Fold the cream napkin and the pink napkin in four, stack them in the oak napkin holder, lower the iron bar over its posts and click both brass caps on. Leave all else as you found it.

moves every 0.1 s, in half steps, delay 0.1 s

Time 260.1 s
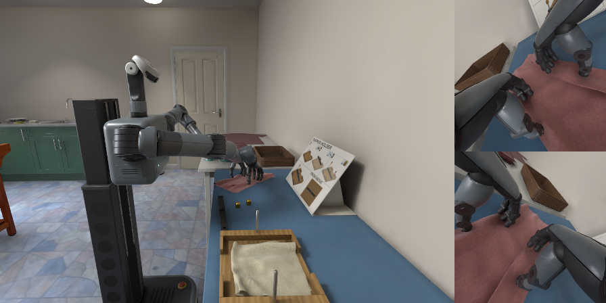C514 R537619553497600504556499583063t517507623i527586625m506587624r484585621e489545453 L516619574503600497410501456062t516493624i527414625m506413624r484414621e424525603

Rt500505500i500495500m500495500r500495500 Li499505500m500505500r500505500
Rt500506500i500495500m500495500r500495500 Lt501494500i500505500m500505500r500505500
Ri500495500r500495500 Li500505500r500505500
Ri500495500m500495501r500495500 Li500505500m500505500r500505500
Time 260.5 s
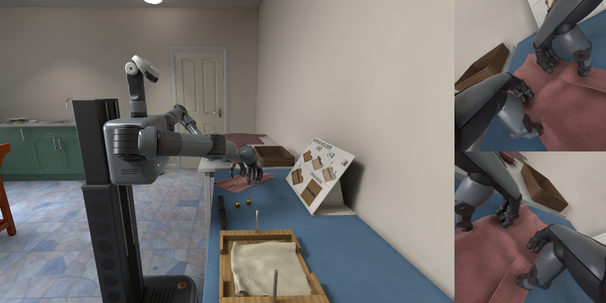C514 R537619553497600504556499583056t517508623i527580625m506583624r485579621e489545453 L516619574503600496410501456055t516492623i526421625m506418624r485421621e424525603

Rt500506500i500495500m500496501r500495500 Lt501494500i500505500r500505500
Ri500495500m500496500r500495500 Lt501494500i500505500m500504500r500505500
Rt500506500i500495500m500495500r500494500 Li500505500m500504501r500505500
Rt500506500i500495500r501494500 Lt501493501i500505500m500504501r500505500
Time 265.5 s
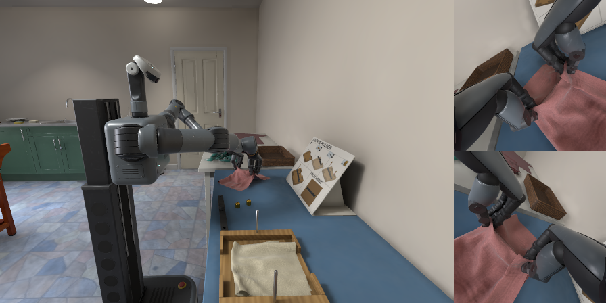C514 R537605553496600503549500587000t517531623i523546623m506547624r487548621e491538451 L517605574502600496410500456000t516468622i523453624m506454624r487452621e420517601

R500492502
hold
hold
hold
R500474498 L500474500
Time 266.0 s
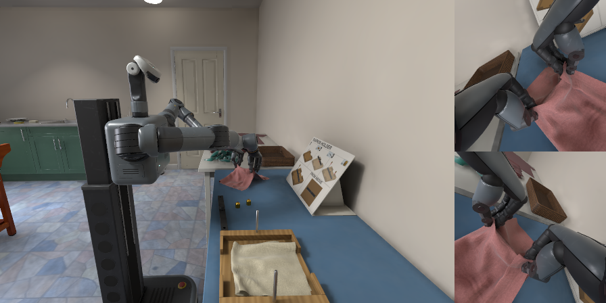C514 R537603553496600502546500589000t517531623i523546623m506547624r487548621e491536451 L517603574502600495410500456000t516468622i523453624m506454624r487452621e419515601

R500450500 L500450500
R500438498 L500440498
R498448498 L498446498
R500468500 L500466500
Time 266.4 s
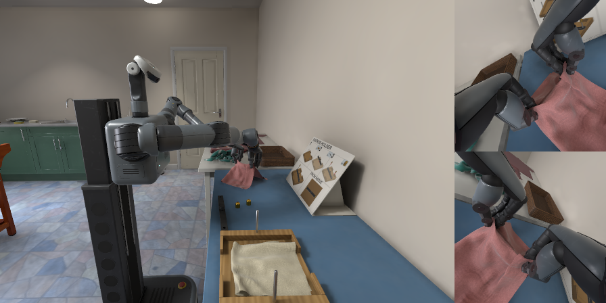C514 R537594553496600502546500589000t517531623i523546623m506547624r487548621e492532449 L517595574502600495410500456000t516468622i523453624m506454624r487452621e416512599

hold
R500500500
hold
hold
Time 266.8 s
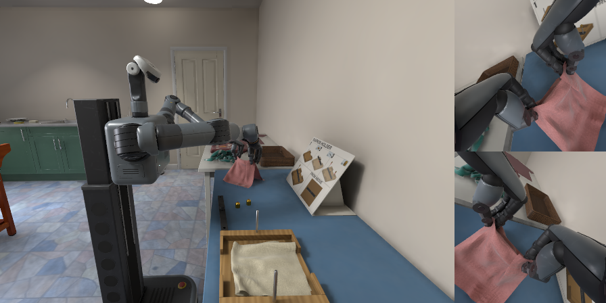C514 R537590553496600502546500589000t517531623i523546623m506547624r487548621e492530449 L517590574502600495410500456000t516468622i523453624m506454624r487452621e414510599

hold
R506474498502504500500 L508472500502504498500
R512446497504508498500 L518444501502508496500
R514424491504510496500e503458484 L522426499502510494500
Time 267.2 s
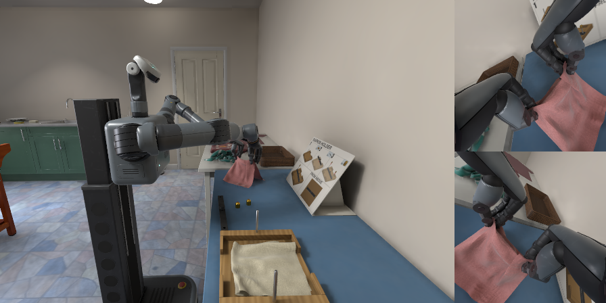C514 R537588553496600503547500588000t517531623i523546623m506547624r487548621e492529448 L517588574502600496410500457000t516468622i523453624m506454624r487452621e414510598

R513418487504510496500e501452480 L524420493502512494500
R515416481506514496500e501452472 L527416489504514492500e496502500
R517422471508518496500e504454460 L531420482504516492500
R517438443506522494500 L534438456502522492500
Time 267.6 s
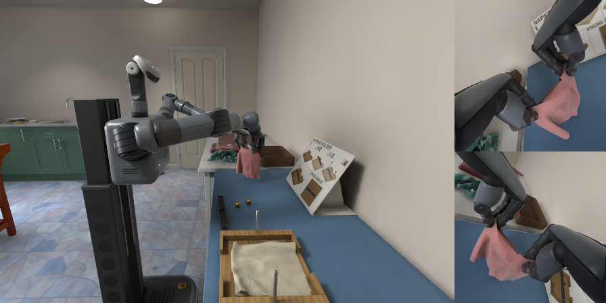C514 R541571551499600507554495584000t517531623i523546623m506547624r487548621e493520444 L523572573507600497406506465000t516468622i523453624m506454624r487452621e412508598

R516454413506524494500 L538456430500526492500
R515470393504522494500 L537470410500524492500
R516480389504520496500e497474396 L535476400500520494500
R514484389502518498500e491480399 L531482397500516494500
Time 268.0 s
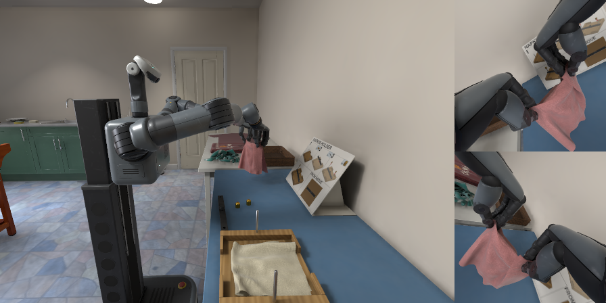C514 R544561535505599511567488573000t517531623i523546624m506547624r487548621e494511426 L531561560512599497402511482000t516467622i523453624m506453624r487452621e419512599

R513486391502516498500e485486403 L529486399498516494500
R513490391502514498500e479490405 L529488395498514496500
R513492389500512498500e472494409 L529488393500514496500
R516492387500512498500e468496412 L529490393500514494500
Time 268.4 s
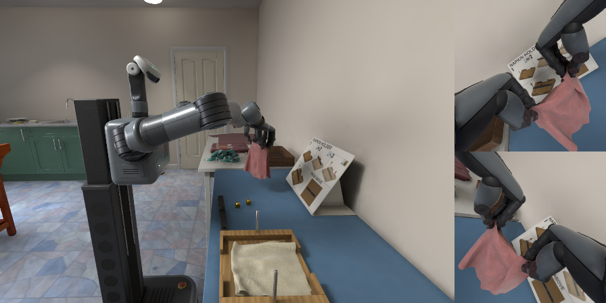C514 R547558511509599513575485564000t517531623i523546624m506547624r487548621e491508404 L537558538515599495401514493000t516467622i523453624m506453624r487452621e437519599

R516492387502514498500e462500414 L527492393500514494500
R514492389502514498500e456500418 L525492393500512496500
R511494390500512498500e452500424 L525494391498512496500
R513494391500512498500e449500429 L527494391498514496500m500509495
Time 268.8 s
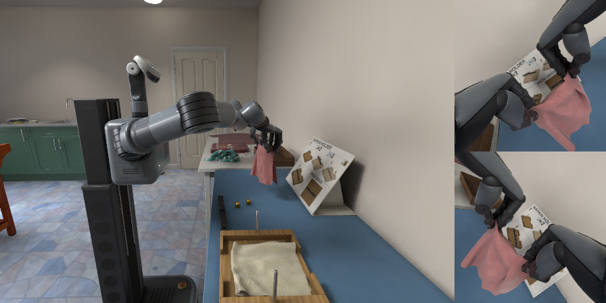C514 R550556487513598514581482556000t517531623i523546624m506547624r487548621e483508386 L543556515517598494402517503000t516467622i523453624m506453624r487452621e457526592

R514496389502512498500e445500435 L525496393500514496500
R514496389502512498500 L525496393500512496500
R513496391502514498500 L523496391498512496500e564502429
R513496391500514496500 L523496391498512494500
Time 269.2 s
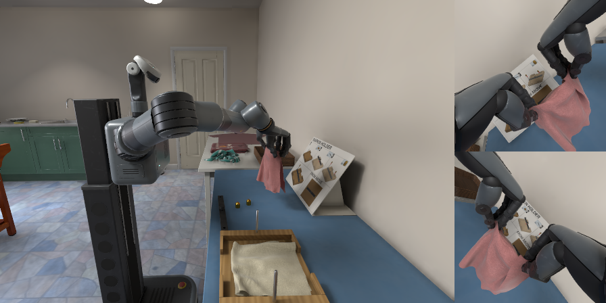C514 R553555463516598514585480548000t517531623i523546624m506547624r487548621e471508371 L549555491519598492403520513000t516467622i523453624m506453624r487452621e474530579

R514498389500512496500 L523496393500514494500
R516498389502512498500 L525498393500514496500
R515498391502514498500 L523498393498514496500
R515500393502512498500 L523500395498512496500e532498419
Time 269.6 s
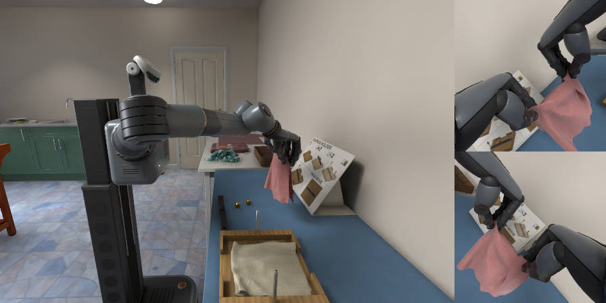C514 R556554439519597514589477539000t517531623i523546624m506547624r487548621e458510362 L554554468521597490405522522000t516467622i523453624m506453624r487452621e486530561

R515500397500510498500 L521500399498508496500e526494417
R515504401500506498500 L519504403498504496500e520494415
R515510403500502498500e465500486 L519510405498502496500
R515518405500500498500 L519516407
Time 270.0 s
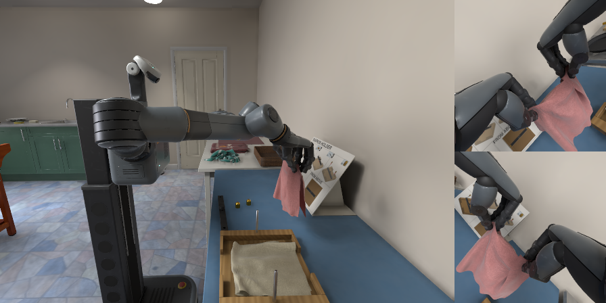C514 R559554417522597513591475533000t517531623i523547624m506547624r487548621e448511357 L558555445522597488407525528000t516467622i523453624m506453624r487452621e492529542

R515520407 L517520407
R515526407 L515524409498500498500
R515526407500500498500 L515528409
R515528407 L515530409498500496500
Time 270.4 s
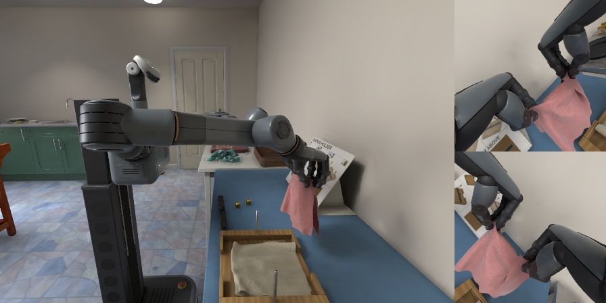C514 R562559396523596514591474533000t517531623i523547624m506547624r487548621e444512355 L562559425523597488407525528000t516467622i523453624m506453624r487452621e492530522

R514526411500500498500 L512530413
R512522426e502504500 L510524426e466498408
R507518444e506500502 L509520444e470490426
R503508472 L507508472e480492461
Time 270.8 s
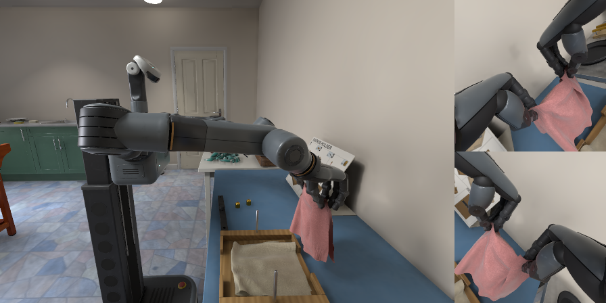C514 R565565378524596514590473533000t517531623i523547624m506547624r487548621e444513355 L564565406524596488408527528000t516467622i523453624m506453624r487452621e486531500

hold
R500500502
hold
R500500500
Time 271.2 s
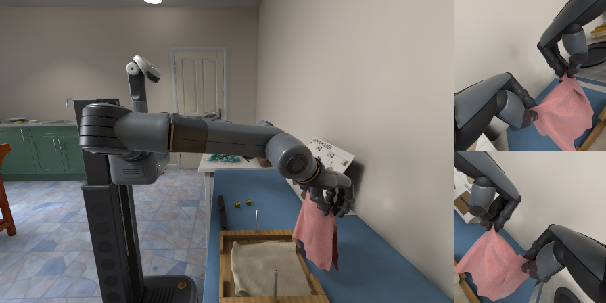C514 R565566374524596514590473533000t517531623i523547624m506547624r487548621e445513355 L565566403525596488408527528000t516467622i523453624m506453624r487452621e484530495

hold
hold
hold
hold
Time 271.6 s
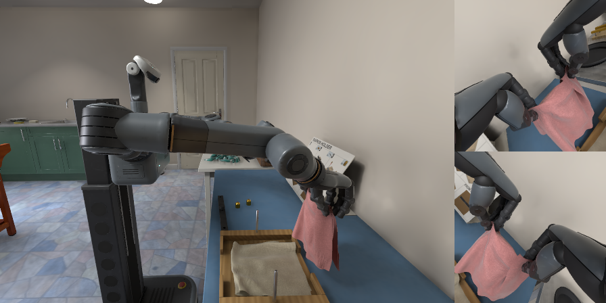C514 R565566374524596514590473533000t517531623i523547624m506547624r487548621e445513355 L565566402525596488408527528000t516467622i523453624m506453624r487452621e484530495

hold
hold
hold
hold
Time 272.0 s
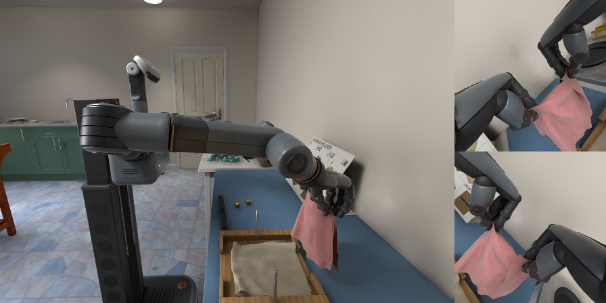C514 R565566374524596514590473533000t517531623i523547624m506547624r487548621e445513355 L565566403525596487408527528000t516467622i523453624m506453624r487452621e484530495

hold
hold
hold
hold
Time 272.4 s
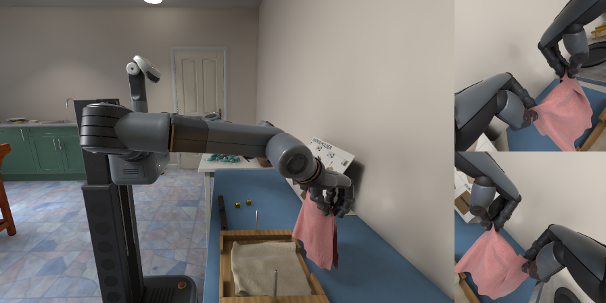C514 R565566374524596514590473533000t517531623i523547624m506547624r487548621e445513355 L565566403525596487408527528000t516467622i523453624m506453624r487452621e484530495

hold
R496524500 L494522500e504498506
R488546497 L488546497e504496508
R474556495 L474556493e504490510
